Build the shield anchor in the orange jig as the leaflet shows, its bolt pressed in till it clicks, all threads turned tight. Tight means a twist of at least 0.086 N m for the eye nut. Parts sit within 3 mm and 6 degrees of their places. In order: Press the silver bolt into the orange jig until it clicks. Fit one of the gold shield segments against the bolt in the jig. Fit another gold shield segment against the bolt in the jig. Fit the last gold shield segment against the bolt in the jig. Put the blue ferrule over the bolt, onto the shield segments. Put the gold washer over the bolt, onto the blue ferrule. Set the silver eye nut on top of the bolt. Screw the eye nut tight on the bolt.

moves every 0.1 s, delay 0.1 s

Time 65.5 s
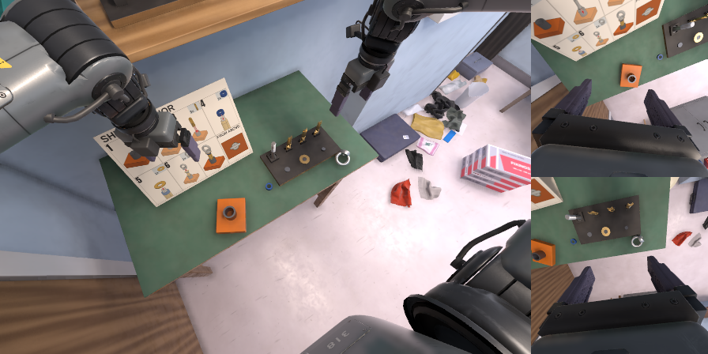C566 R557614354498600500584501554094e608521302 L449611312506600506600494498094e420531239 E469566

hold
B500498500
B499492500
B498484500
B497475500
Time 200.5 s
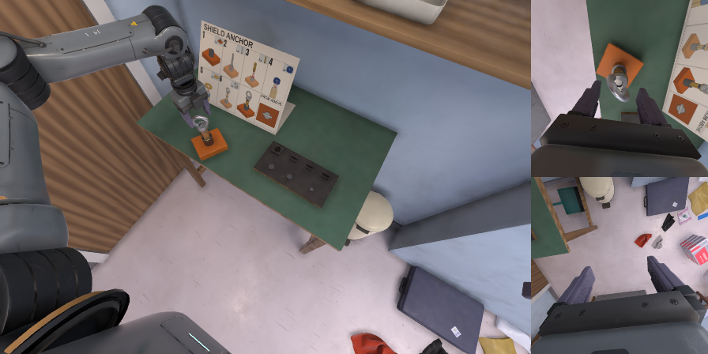C566 R633614238500600502585501447094e608521169 L444651372500600500560500580062e397561320 E533566

L500500500500451500460
L500501500500458500470e500499500
L500500500500475500500
hold
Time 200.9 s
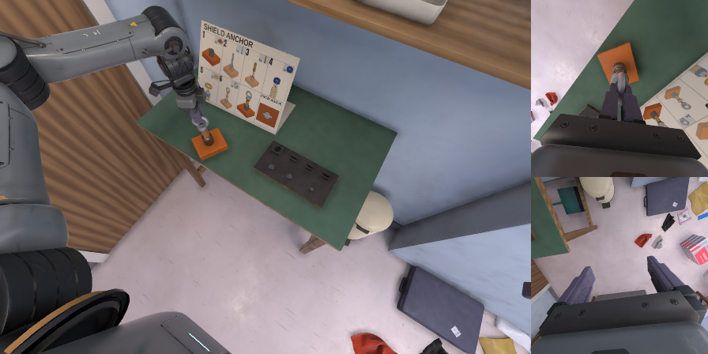C566 R633614238500600502585501447094e608521169 L443651372500600500496500600012e397561320 E533566

L500499501500499500500
hold
hold
hold
L500499501500517500500
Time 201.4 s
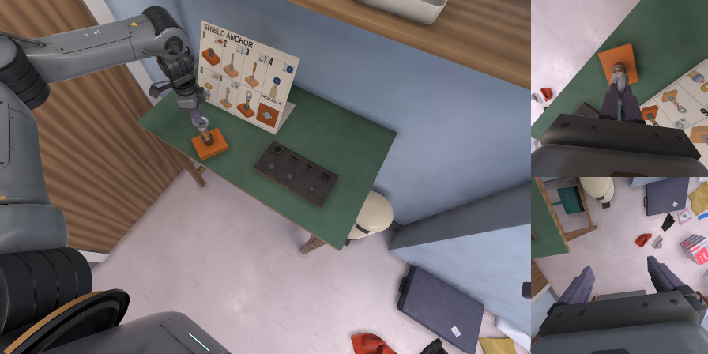C566 R633614238500600502585501447094e608521169 L443651372500600500493500600012e397561320 E533566

L500499501500535500500e502494500
L501499501500545500500
L501499501500550500500
L500499501500552500500
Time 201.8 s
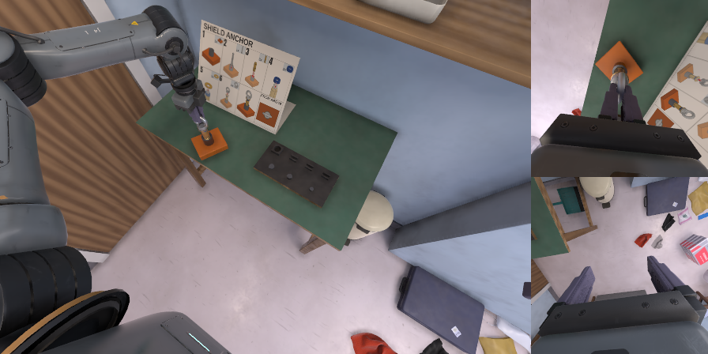C566 R633613238500600502585501447094e608521169 L443651372500600499545501589012e398559320 E533566

L500499501500552500500e500492499
L501499501500552499500
L501499501500552499500
L500499501501552500500
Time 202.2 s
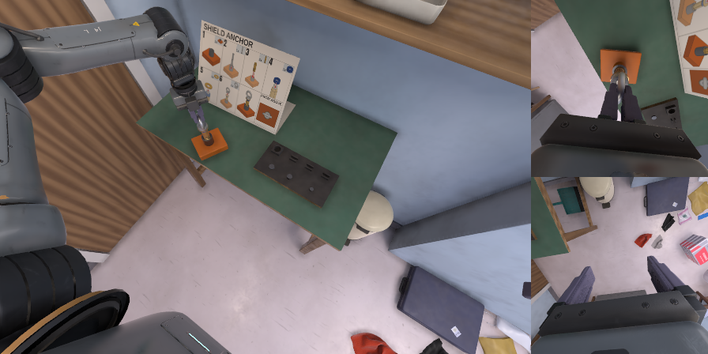C566 R633614238500600502585501447094e608521169 L443651372500600499592501539012e399557320 E533566

L500499501501552500540
L500499501500552500540
L501499501500551500540
L501499501500547500540e499502500
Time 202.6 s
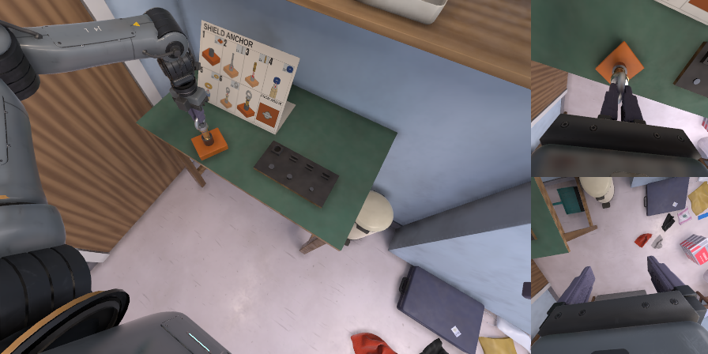C566 R633614238500600502585501447094e608521169 L443651372500600500588500453012e399555320 E533566

L500500500500537500540
L499501499500505500532
L499500500500473500500
L499500500500455500500
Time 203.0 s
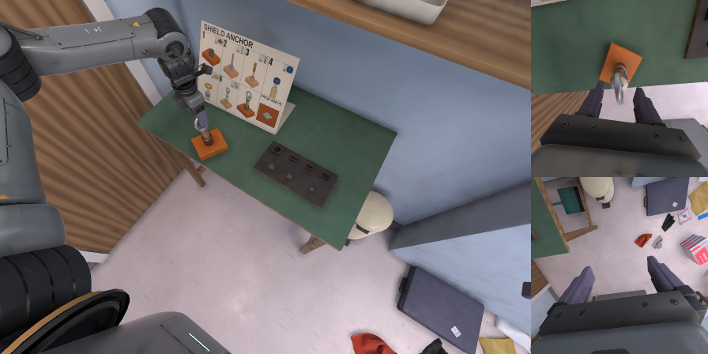C566 R633614238500600502585501447094e608521169 L444651372500600500572500430052e399556320 E533566

L500501500500448500500
L500500500500446500500e500502500
L500500500500446500500
L501499500500446500500
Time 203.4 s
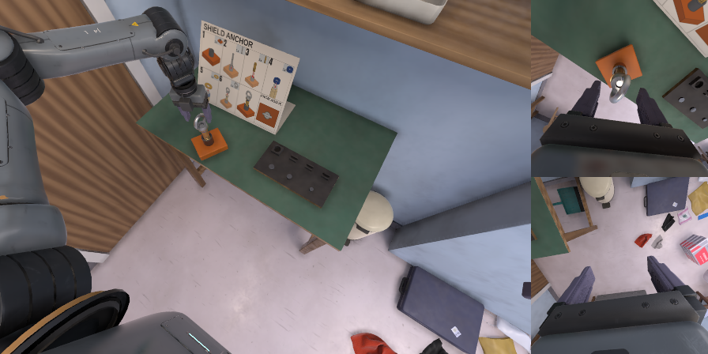C566 R633614238500600502585501447094e608521169 L443651372500600500600500491064e398558320 E533566

L500501499500446500500
L500500500500446500500e499503500
L500500500500446500500
L500500500500446500500
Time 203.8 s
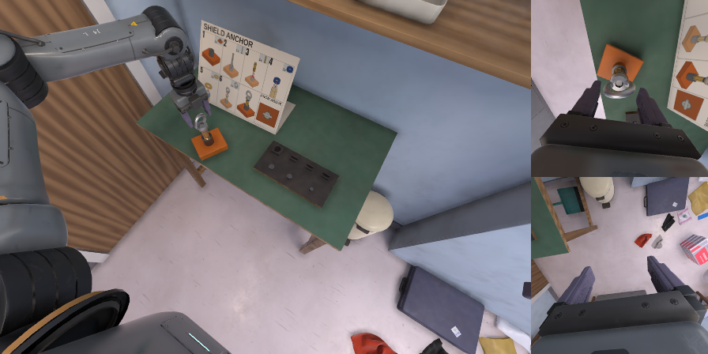C566 R633613238500600502585501447094e608521169 L443651372500600500567500574064e397560320 E533566

L499501500500446500460e500502500
L500500500500446500460e501496500
L501499500500446500460
L500500500500446500500
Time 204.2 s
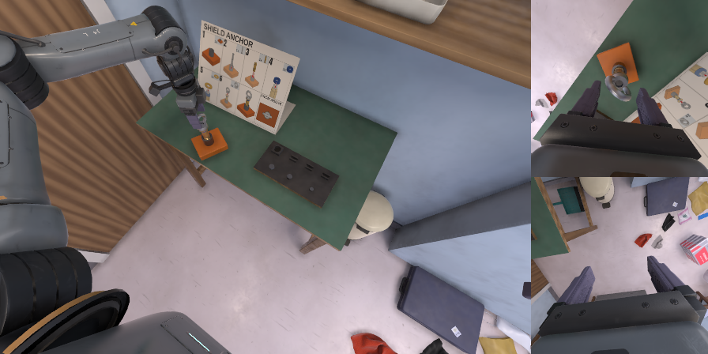C566 R633613238500600502585501447094e608521169 L444651372500600500491500600064e397561320 E533566

L499501500500446500460e500500500
L500500500500451500464
L501499500500458500500e501497500
L500500500500475500500
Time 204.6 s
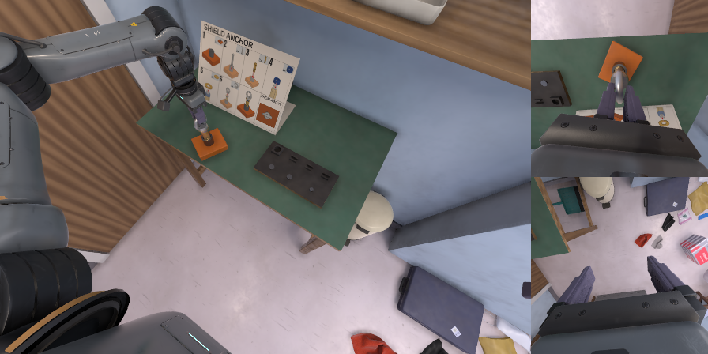C566 R633614238500600502585501447094e608521169 L443651372500600500424500565012e397561320 E533566

L500500500500492500497
hold
hold
L500500500500514500508
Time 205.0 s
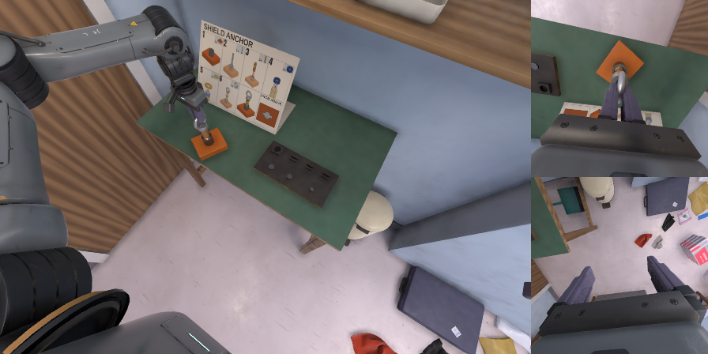C566 R633613238500600502585501447094e608521169 L443651372500600500415500553012e397561320 E533566

L500500500500527500500
L500500500500531500500
L500500500500531500500
L500500500500531500500
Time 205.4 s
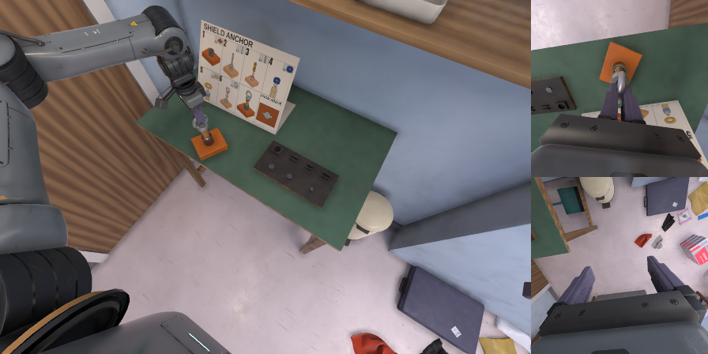C566 R633613238500600502585501447094e608521169 L444651372500600500437500577012e397560320 E533566

L500500500500531500500
L500500500500531500500
L499500500500530500500e501495500
L499500501500522500500
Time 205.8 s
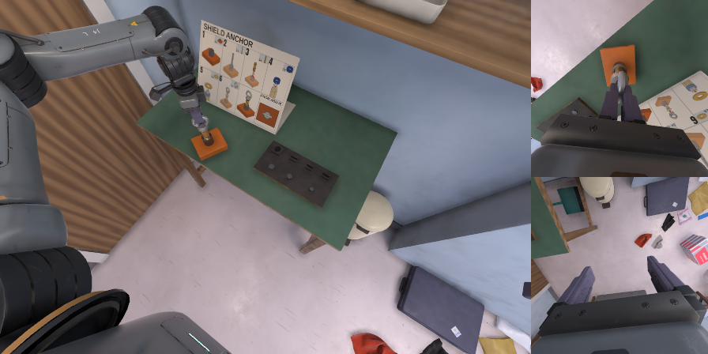C566 R633613238500600502585501447094e608521169 L444651372500600500485500599012e397560320 E533566

L499500501500514500500
L499500501500511500500
L499500501500511500500
L499500501500510501500
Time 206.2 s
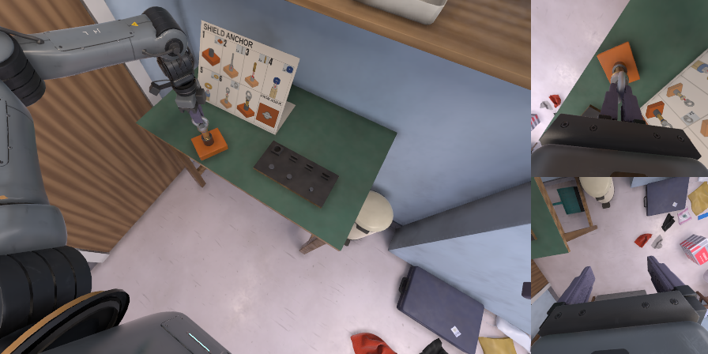C566 R633614238500600502585501447094e608521169 L444651372500600499508500600012e398559320 E533566

L499500501500509501500
L499500501501506500500
L500500501501503500500
hold
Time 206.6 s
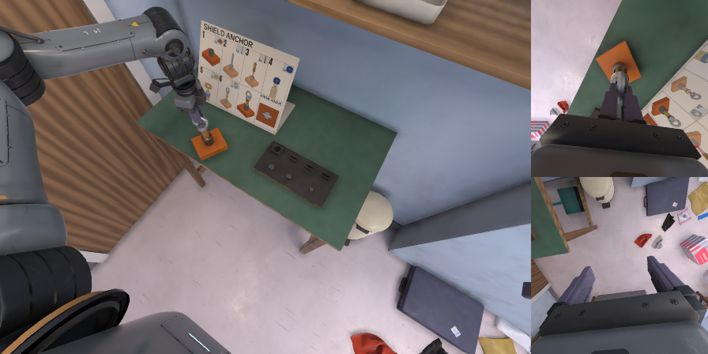C566 R633614238500600502585501447094e608521169 L444651372500600500518500598013e398558320 E533566

hold
L499500501500501500536
hold
hold
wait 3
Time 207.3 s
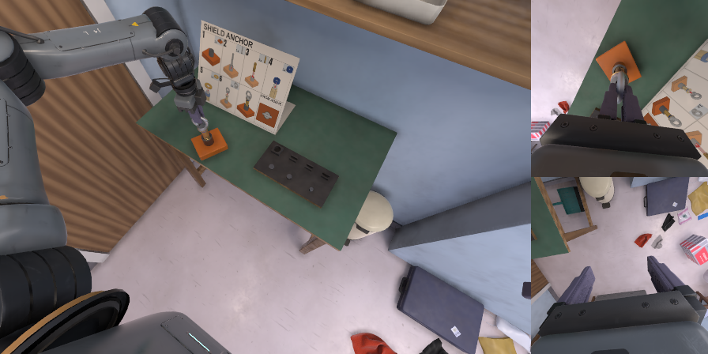C566 R633614238500600502585501447094e608521169 L443651372500600500518500598014e398558320 E533566

hold
hold
L501498500
L501491500
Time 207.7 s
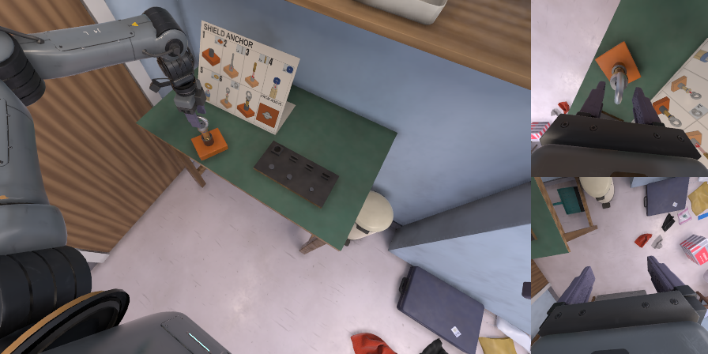C566 R633614238500600502585501447094e608521169 L443651372500600500519500598049e398558320 E533566

L500482500
L499476497
L499473493
L498473483e487488491
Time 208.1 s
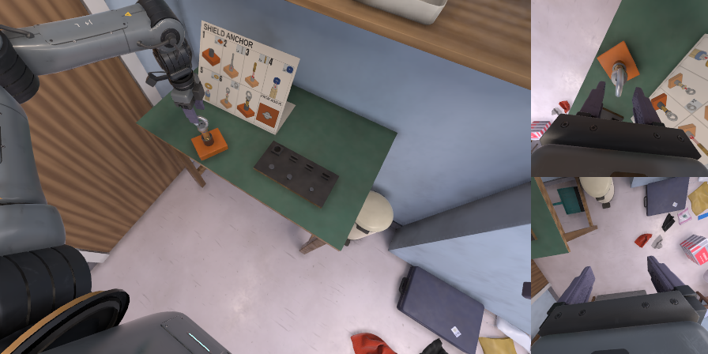C566 R633614238500600502585501447094e608521169 L443644371500600500519500598049e397556319 E533566

L498475474e482489488
L497478470e481492487
L498482472e484490488
L499486478e490490491
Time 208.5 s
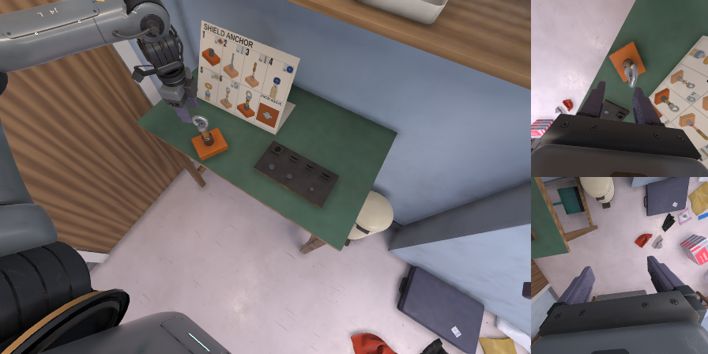C566 R633614238500600502585501447094e608521169 L443634363500600500519500598049e389552314 E533566

L499491486e494493494
L499496493e498495497
L500498497
hold
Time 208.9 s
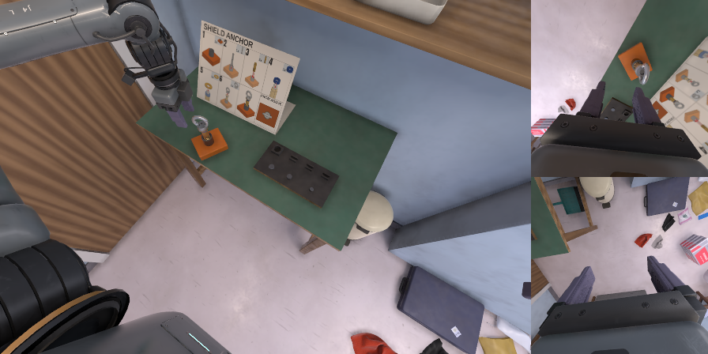C566 R633614238500600502585501447094e608521169 L442629355500600500519500598049e386549311 E533566

L500500500
hold
hold
hold
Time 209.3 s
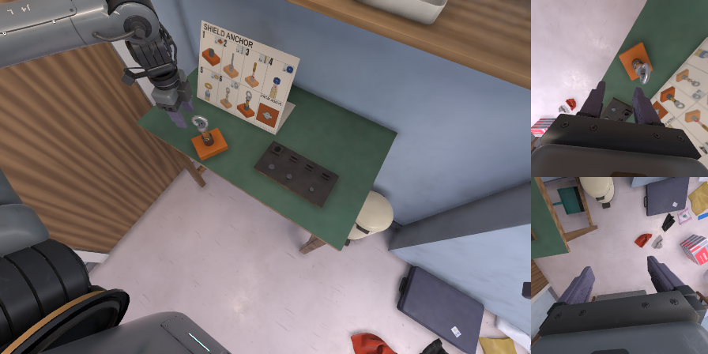C566 R633614238500600502585501447094e608521169 L442629354500600500519500598049e386549311 E533566

hold
hold
hold
hold
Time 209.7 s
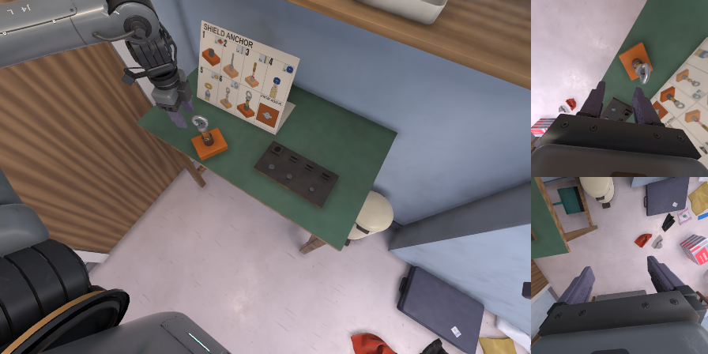C566 R633614238500600502585501447094e608521169 L442629354500600500519500598049e386549311 E533566

done
